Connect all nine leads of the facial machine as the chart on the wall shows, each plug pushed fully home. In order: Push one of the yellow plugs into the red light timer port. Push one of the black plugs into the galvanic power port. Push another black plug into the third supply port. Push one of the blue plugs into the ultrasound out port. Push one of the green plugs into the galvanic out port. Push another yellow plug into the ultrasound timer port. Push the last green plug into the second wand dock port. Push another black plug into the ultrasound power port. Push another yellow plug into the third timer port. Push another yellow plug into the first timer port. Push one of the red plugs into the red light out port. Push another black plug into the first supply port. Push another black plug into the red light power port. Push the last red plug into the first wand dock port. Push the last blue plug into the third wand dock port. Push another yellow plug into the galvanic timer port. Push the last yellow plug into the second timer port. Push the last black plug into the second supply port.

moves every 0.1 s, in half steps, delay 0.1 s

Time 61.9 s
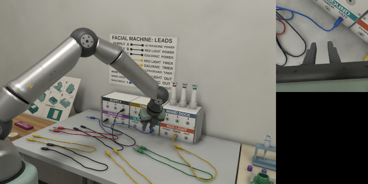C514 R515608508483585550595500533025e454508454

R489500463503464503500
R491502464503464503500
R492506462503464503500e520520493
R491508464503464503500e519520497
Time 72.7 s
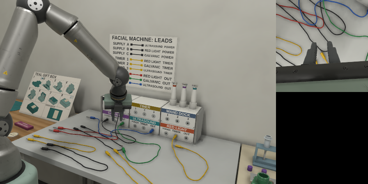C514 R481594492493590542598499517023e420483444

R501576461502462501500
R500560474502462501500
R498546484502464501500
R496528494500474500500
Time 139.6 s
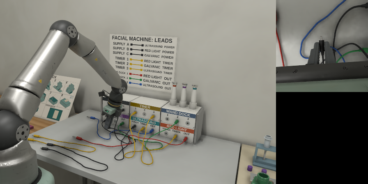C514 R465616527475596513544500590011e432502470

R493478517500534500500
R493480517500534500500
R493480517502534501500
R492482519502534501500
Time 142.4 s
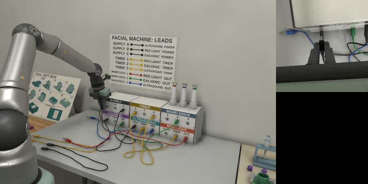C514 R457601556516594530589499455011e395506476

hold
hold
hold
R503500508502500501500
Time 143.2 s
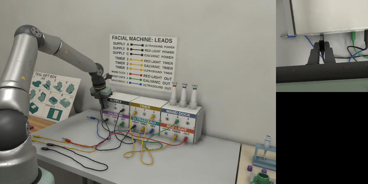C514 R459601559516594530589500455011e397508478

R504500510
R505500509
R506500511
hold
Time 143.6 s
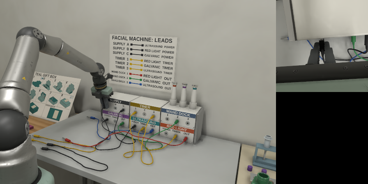C514 R459601561515594530589500455011e398509479

hold
hold
R508500516
R513500527
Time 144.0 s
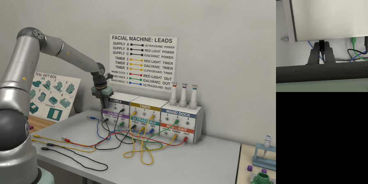C514 R460601561515594529589500455011e398510480

R512500522
R509500519
R505498509
R500498500
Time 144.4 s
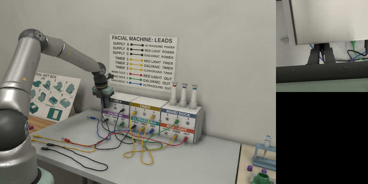C514 R460601562515595529589500455011e399510480

R499498497
hold
R499498497
hold
R499498497500500500512
hold
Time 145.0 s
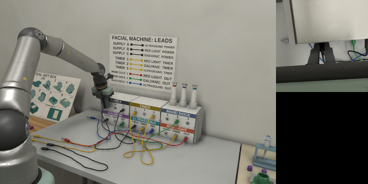C514 R460601562516594531589500455011e398510479

R500498500
hold
R499494497e494500500
R497480492e490492492
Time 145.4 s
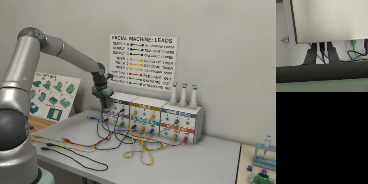C514 R460601562516594531589500455023e398509479

R491468485500496500500e492480482
R485466474503486499500
R476472464503476499500
R469484455503468499500
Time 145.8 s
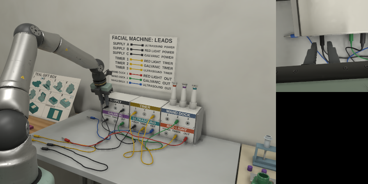C514 R457594557514593533592500461023e397502472

R465496449504464500500
R462504445504462500500
R460508445504462500500
R460512445504464500500
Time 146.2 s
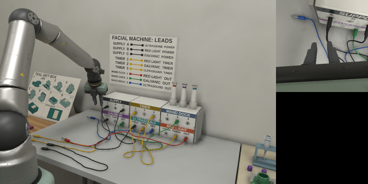C514 R449593546504592538599500488023e403491459

R460512445504464500500e523470455
R462514445504462500500
R462514445504462502500
R462512445504462502500
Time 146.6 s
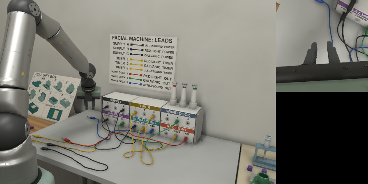C514 R441596535495591542599499513023e407485451

R458512444504462502500
R458514444504462502500
R461514443503462503500
R461514443503462503500
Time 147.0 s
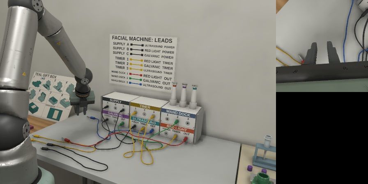C514 R431599521480589541590499544023e413481442

R461512443503464503500
R461512443503464503500
R461514443505462504500e500496489
R461514443505462504500
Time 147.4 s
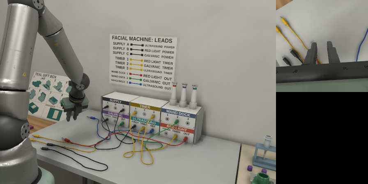C514 R422602508467587536574500568023e414480438

R459512442503462503500
R460512440500462504500
R462516441500462504500
R463518442502462505500
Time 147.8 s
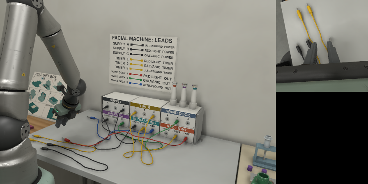C514 R413605495455585527551500586023e415479437

R463520442502464505500
R470522451500468504500
R475524462500474504500
R483528473499482502500
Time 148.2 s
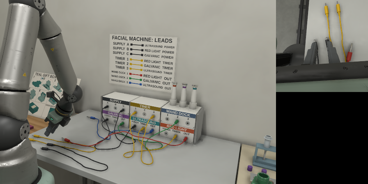C514 R406609485448584516529500596023e416480439

R492526484500490500500
R496516494
hold
hold
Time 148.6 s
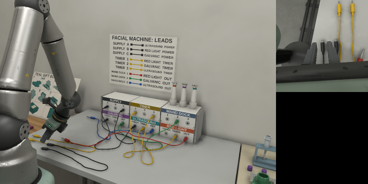C514 R404614481445583512520500598023e417482444

hold
R502518501
R501534503500502500500
R501540503e505524550
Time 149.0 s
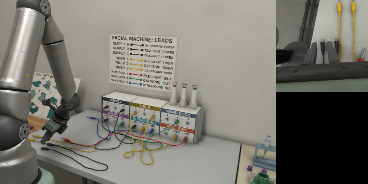C514 R404618481446583512521500598023e418484448

R500536500e505524545
R500526500e505518530
R500514500
R500506500
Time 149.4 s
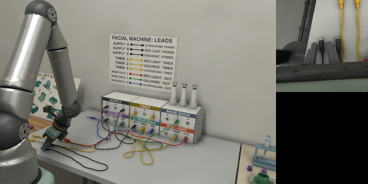C514 R404624481446583512521500598023e419488455

hold
hold
R500500500500500500477
hold
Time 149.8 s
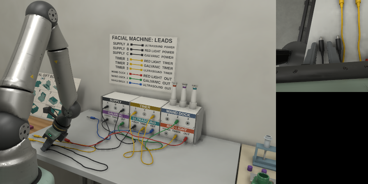C514 R404624481446583512521500598021e419488456

hold
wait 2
R500496500
R500492500
R500484500
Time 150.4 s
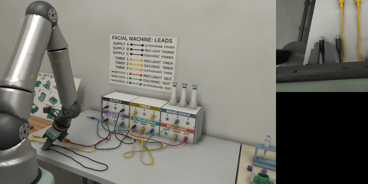C514 R404623481446583512521500598010e419488455

R503470503497502501500
R510450508500510500500
R518432514500520500500
R531416515500528500500
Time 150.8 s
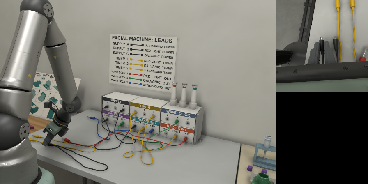C514 R405617482446583514525500597010e417484447

R545408516500532500500
R559410515500534500500
R570420518499536502500
R587444520499536502500
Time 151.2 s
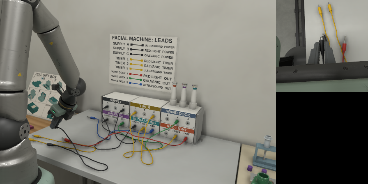C514 R415597485451583526547500588010e415476424

R601464522500536500500
R608482523500536500500
R611494524500538500500
R613500525501538498500
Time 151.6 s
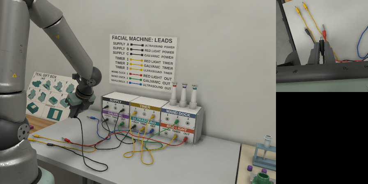C514 R439588490461583540572501569010e419476422

R612502522501536498500
R612500522501536498500
R612500522500536500500
R613500520500536500500e525520549
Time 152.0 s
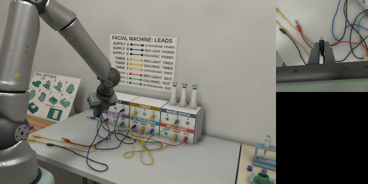C514 R464588495474583549589500547010e425479432

R613500520501536498500
R612500522501536498500
R613500518501536498500
R613502518500536500500
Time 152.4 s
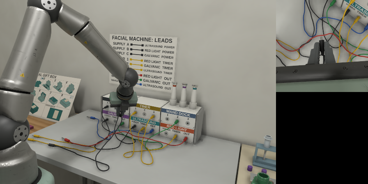C514 R490588500488583555598500521010e432484442

R611502520500538500500
R611508520501538498500
R609516519501536498500
R599540517501536498500e542548552
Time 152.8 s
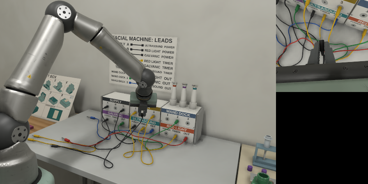C514 R512589503502583556600501496010e439489449

R585564515499536497500
R564582522499536497500
R547592528500536500500
R532586533500528500500
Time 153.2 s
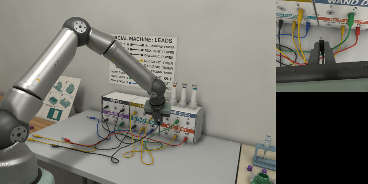C514 R531601507517583553595500469010e448501460

R523570533501518498500
R515552528501510498500e513540531
R509536521
R504518512
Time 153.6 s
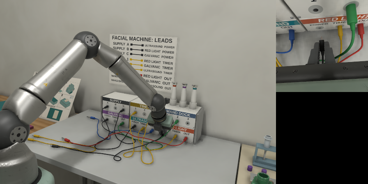C514 R537618514526583549589500454010e454513469

R501506503
hold
hold
hold
R501498509
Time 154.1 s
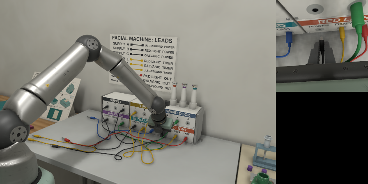C514 R537620515526583550589500455010e454514470

R504498517
R505500519
R507500516
R507500514
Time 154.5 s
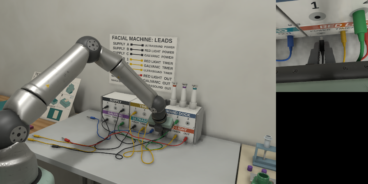C514 R538619518526583550589500455010e454515471

R509500515
R507500516
R508500516
R511500522
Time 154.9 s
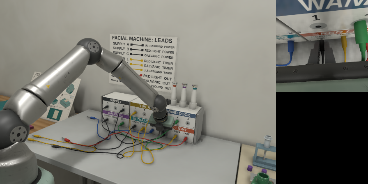C514 R539619521525583549589500455010e455517472

R511500522
R509500519
hold
R505498509
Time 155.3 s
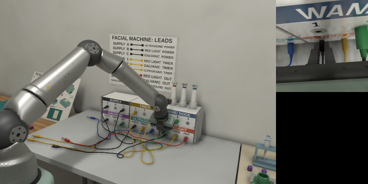C514 R540620522524584548589500455010e455519473

R501498498
R499498497
R497498497
hold
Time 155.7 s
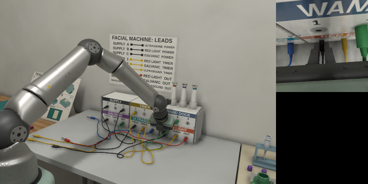C514 R540620522526583550589500455010e455517472

hold
R498498499499500502513
hold
hold
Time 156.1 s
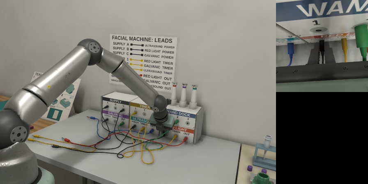C514 R540619522525583549589500454023e455517472

R499494497
R494482489
R488466482500498500500
R479446478500488500500e478462480
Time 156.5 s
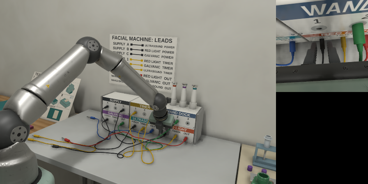C514 R539617520525583549589500455023e454516471

R470430479497480501500
R457414483495474502500
R447408487495470502500
R433416490497468501500
